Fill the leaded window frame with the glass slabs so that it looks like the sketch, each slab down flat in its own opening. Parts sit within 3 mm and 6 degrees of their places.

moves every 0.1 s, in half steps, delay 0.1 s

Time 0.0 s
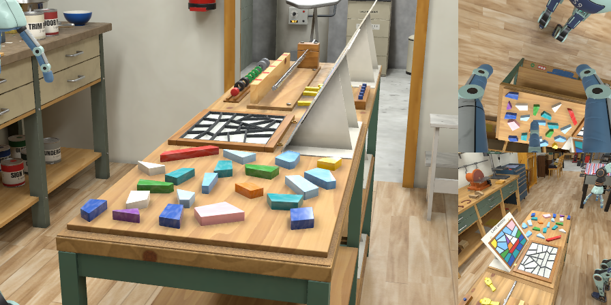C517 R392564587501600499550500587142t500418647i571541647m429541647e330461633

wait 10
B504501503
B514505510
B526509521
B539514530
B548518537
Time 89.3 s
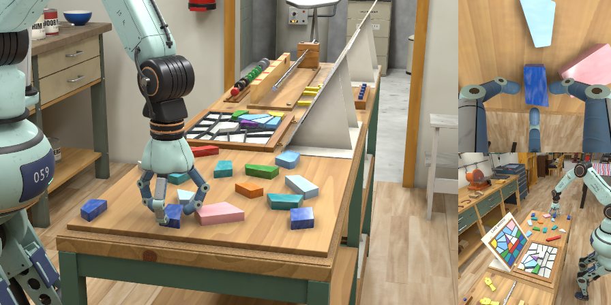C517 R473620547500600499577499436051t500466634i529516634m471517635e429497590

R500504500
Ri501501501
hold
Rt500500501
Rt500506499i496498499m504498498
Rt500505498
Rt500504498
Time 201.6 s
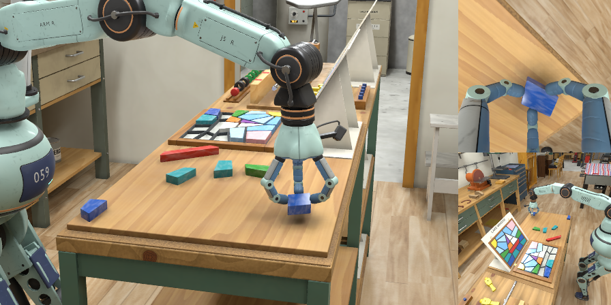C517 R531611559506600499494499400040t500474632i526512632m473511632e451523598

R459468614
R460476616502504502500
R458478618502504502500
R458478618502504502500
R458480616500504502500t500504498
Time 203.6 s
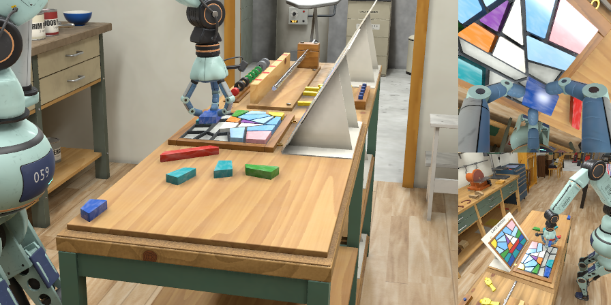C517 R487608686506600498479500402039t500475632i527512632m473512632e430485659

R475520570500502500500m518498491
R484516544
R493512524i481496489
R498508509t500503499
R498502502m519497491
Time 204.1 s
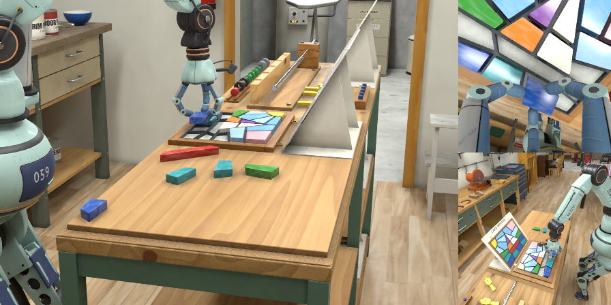C517 R482612700506600498478500402039t500475632i527512632m473513632e431488666

R500500500502500500500
hold
hold
hold
R500502500m519498491
R498506500500502502500t500502499
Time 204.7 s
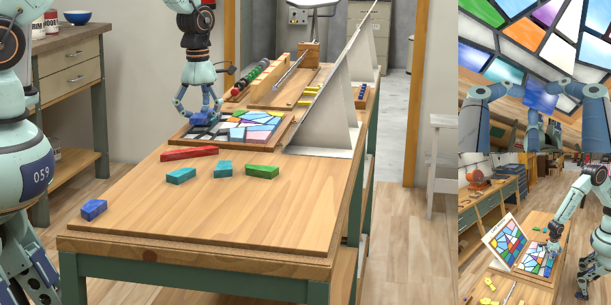C517 R482613700506600499478500402039t500475632i527512632m473513632e431488665

R498510500i480497490
R500510500500502502500
R500510500
R500510500
R500510500i480497489
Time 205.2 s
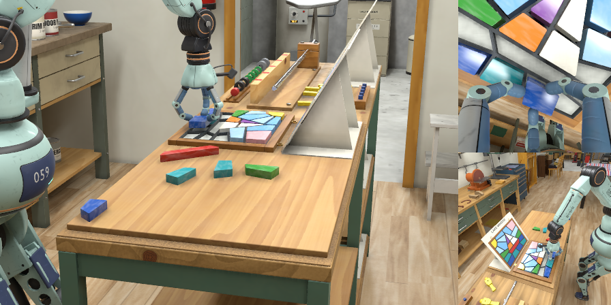C517 R482615700505600499477500403039t500475632i527512632m473513632e432490666

R500508500
R500504500
hold
R500500500i480498489
hold
Rt500501499i486497493m513497494
R500498500t500501500i496499499m504499499
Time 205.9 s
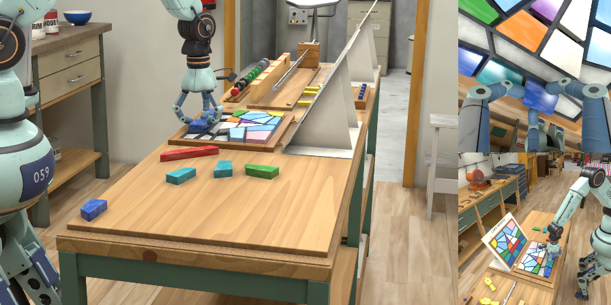C517 R482617700505600499477500403039t500475632i526512632m473513633e433490666

R500496500t500499500i501500500m499501500
R500494500t500496500i503502500m497502501
R500492500t500495500i504502502m496503503
R500486500t500494501i503502501m498502501
R500482500i501503501m500502500
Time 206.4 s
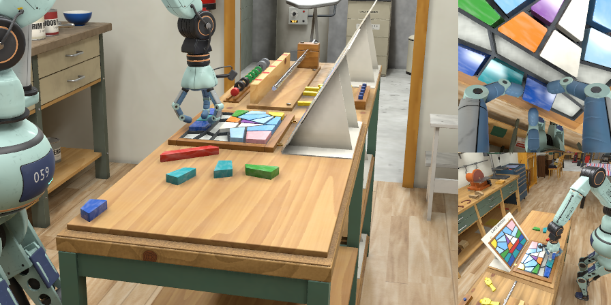C517 R482615700505600499477500403048t500470633i530513634m470515635e432489666

R500480500t500497501i499503500
R500480500
R500484500
R500490500
hold
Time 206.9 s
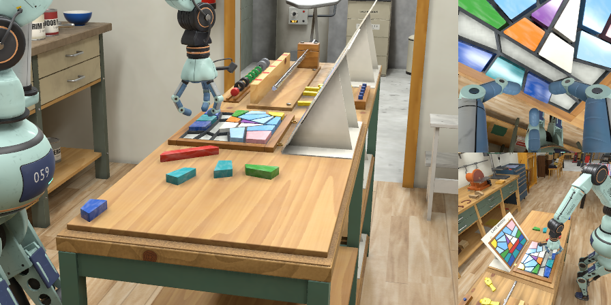C517 R482610700505600499477500403050t500467634i529516634m471516634e430487665

hold
R499500496i499500499m502500499
R492500481t500502499i497499499m503499499
R486500458t500506498i492496497m508496497
R476500429t500502500i497498499m503499499
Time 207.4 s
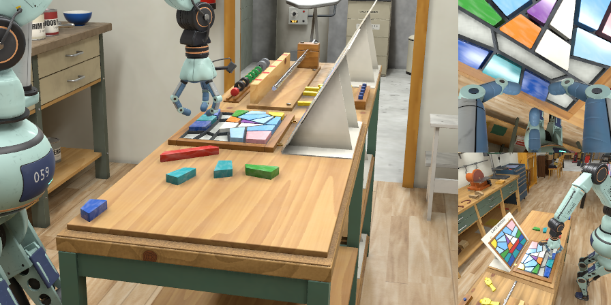C517 R480610696505600499477500403044t500470633i526515633m474515633e429485662

R467498407t500506497i492495496m508496496
R463494395t500498501i499500500m501500500
R462490389500500502500t500499500i503502501m497501501
R463486385
R463484385
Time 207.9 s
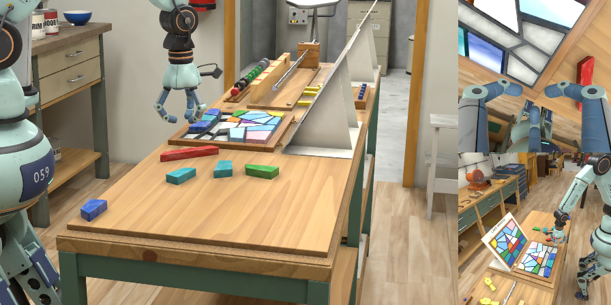C517 R471609667505600500477501403041t500471632i524514632m476514632e422476647

R463482383498500502500
R465482385
R465486385
R465490385498500502500
R464496381
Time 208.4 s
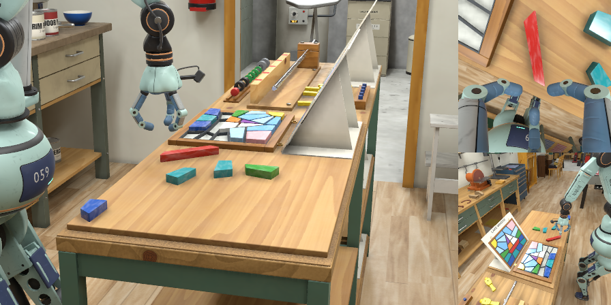C517 R460605635504600501477501403043t500471632i526515632m474514632e412470633

R464502383499498504500
R464506381
R465508385
R464512383
R464514383496500503500
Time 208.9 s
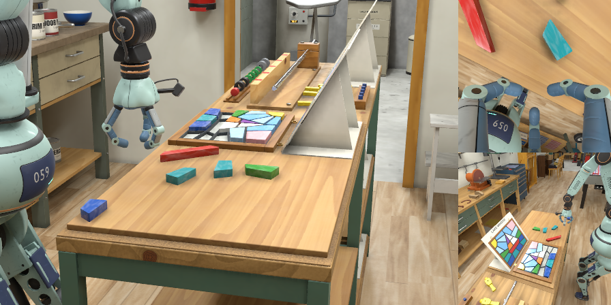C517 R450606603502600501478501403043t500471632i526515632m474514632e409470621

R464516381
R465518385
R465520387
R467520394
R472520410
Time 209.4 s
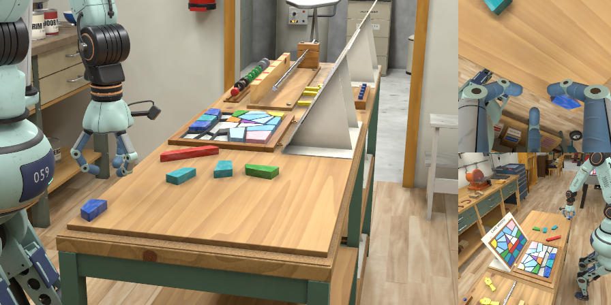C517 R441611573501600500478500403043t500471632i526515632m474514632e410475606

R478518429
R487514454
R493508475
R498504488
hold
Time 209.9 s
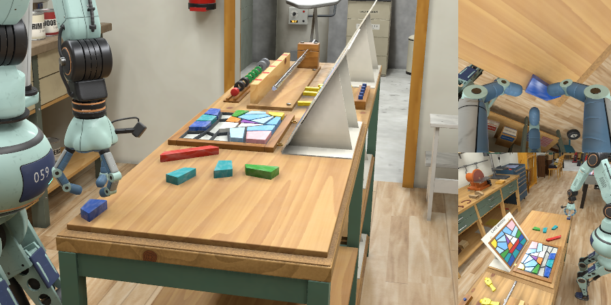C517 R437614561501600499478500403043t500471632i526515632m474514632e411478598

R500502498
hold
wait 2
R500510500
R502522500500498500500
R502528498
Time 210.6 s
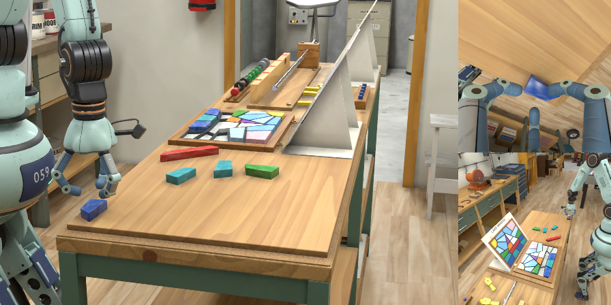C517 R437616561500600499478499402043t500471632i526515632m474514632e412479597

R500526500
R500518500
R500510500500500500500
hold
hold
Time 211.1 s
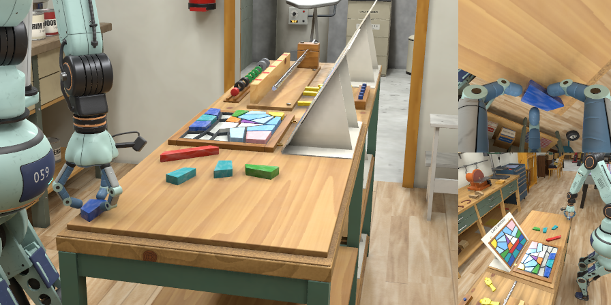C517 R437621561500600499479499402043t500471632i526515632m474514632e414482594

hold
Rt500506500i496497500m504498500
hold
Rm504498500
Rt500503500i496498500m504498500
Rt500498500i500501500m504498500
Rt500499500i497499499m502499499
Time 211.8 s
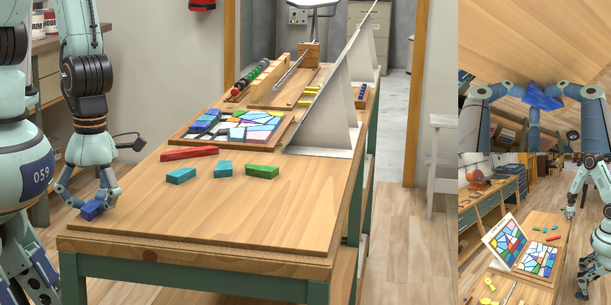C517 R437621561500600499479499402034t500475632i523513633m479512633e414482594

Rt500504497i492495495m507496495
Rt500507497i489494494m509495494
Rt500506497
Rm510496494
Ri489495494
Rm511496494
Rt500505497
R503488504t500506497i488495493
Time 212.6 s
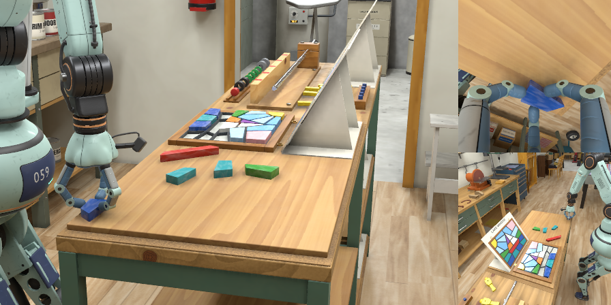C517 R437621561500600499479499402032t500477631i522512632m479511632e414482594

R504470511m512496494
R513456532500486500500i487494493
R526452560500462500500m513495493
R534456581500444500500t500507497i486493492m514495492
R536468587500438500500i485493491
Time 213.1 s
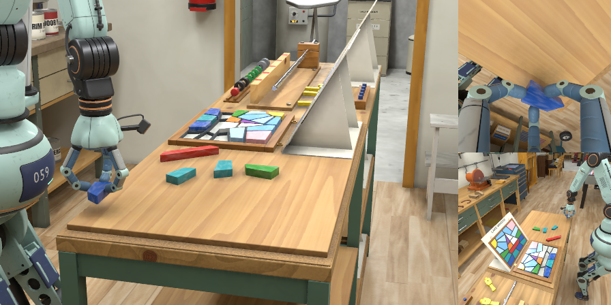C517 R441611570501600499497499400031t500477631i522512632m479511632e411475606

R536476587502436502500
R535482583502436502500
R536484580502436500500
R534486579502436500500
R532486577502436500500
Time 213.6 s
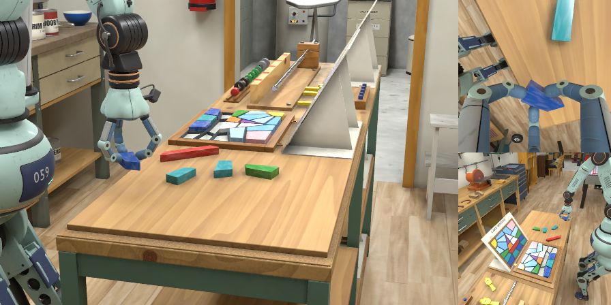C517 R451606593500600499554499416031t500477631i522512632m479511632e410471619

R531486575502434500500
R531488573502434500500
R530490571502436500500
R531492573502436500500i485494491m515496492
R531496573502436500500
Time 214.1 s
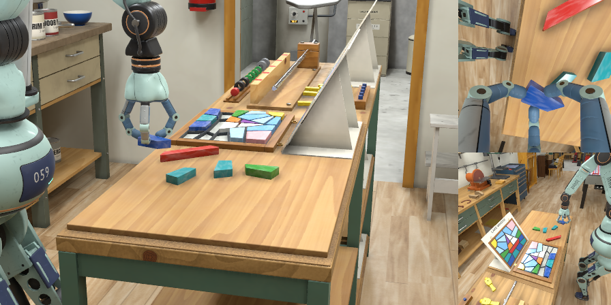C517 R459602614500600499593499463031t500477631i522512632m479511632e411470627

R530500571502436500500
R531502573502436500500
R531506573502436500500
R531508573502436500500
R531510573502438500500
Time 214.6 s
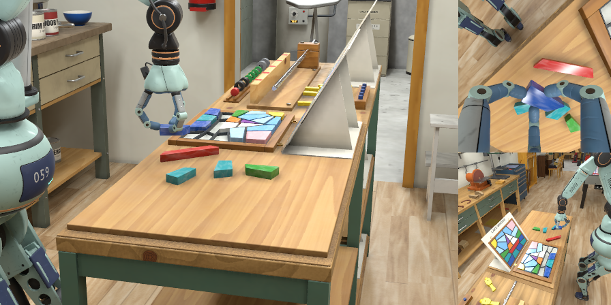C517 R467603634501600499597500523031t500478631i522512632m479511632e416472634

R532510577502436500500
R532512577502436500500t500506497m516496491
R534514581502436500500
R535516583502438500500
R536520587502438500500
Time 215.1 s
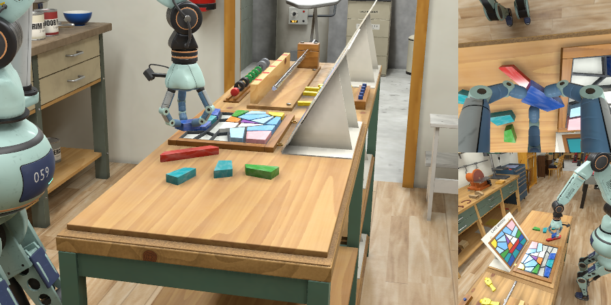C517 R476606655500600500567500574031t500478631i522512632m479511632e425478643

R532522581502444498500
R528522570502454498500
R520520551502468500500
R514516532500482500500t500505497i484494490
R507510515
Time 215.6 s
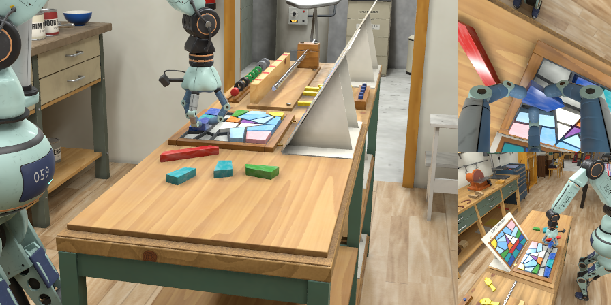C517 R484612674500600500530500595031t500478631i522512632m479511632e432485652

R503506505502498498500
hold
Rt500505498m517497491
hold
hold
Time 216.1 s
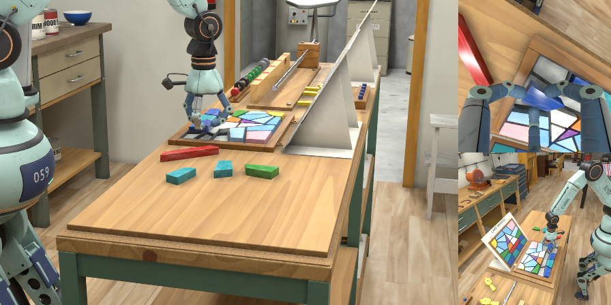C517 R485613675501600500528499596031t500478631i522512632m479511632e433485652

R498502498502500500500m517497490
R498506498504500499500
R500510498505500497500
R500512498505500497500
R500510498
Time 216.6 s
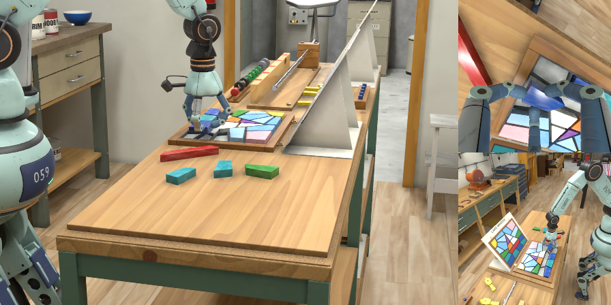C517 R484615675503600503528496596031t500478631i522512632m479512632e433486652

R500510500t500504498
R500510500
R500508500
R500508500
R500508500
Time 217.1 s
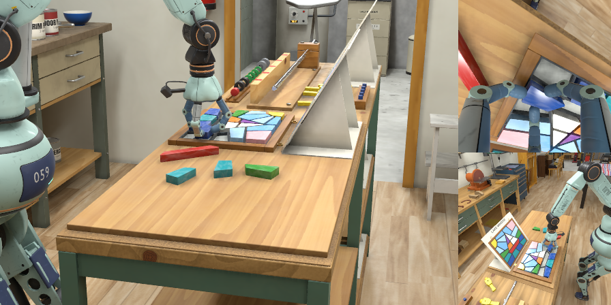C517 R484617675503600504528495596031t500478631i522512632m479512632e435487652

R500508500i483495490
R500508500
hold
R500502500
hold
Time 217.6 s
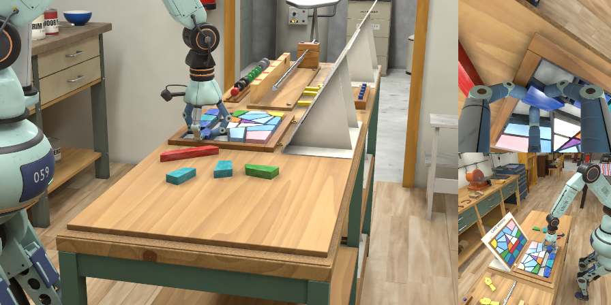C517 R485619675503600504528495596031t500478631i522512632m479512632e435488652

hold
R500500500t500502499i489497494m510497494
Rt500501500i498499499m502500499
R500498500t500498500i501501500m499501500
R500496500t500496500i503502500m497502500
R500490500
R500484500i502501500
R500480500t500498500
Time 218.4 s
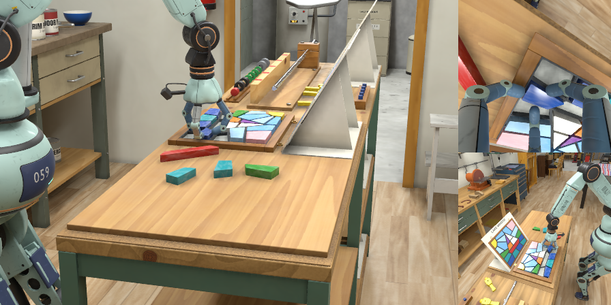C517 R485617675503600504528495596038t500474631i525514632m476514632e434487652

R500478500t500498501m499501500
R500484500t500498501
R500490500
hold
hold
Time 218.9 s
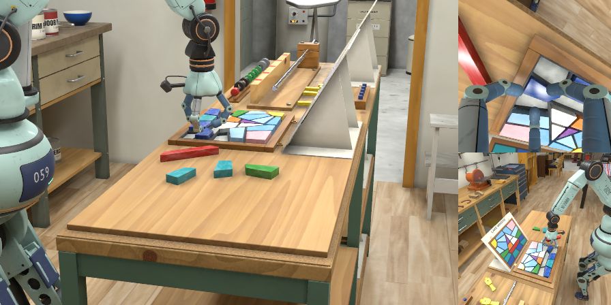C517 R484613675503600504528495596041t500472632i525514632m475514632e432485651

hold
R496498480500502500500t500498500m499500500
R494496458500504500500
R488492431500508500500
R486490411500510500500
R483488395498514502500
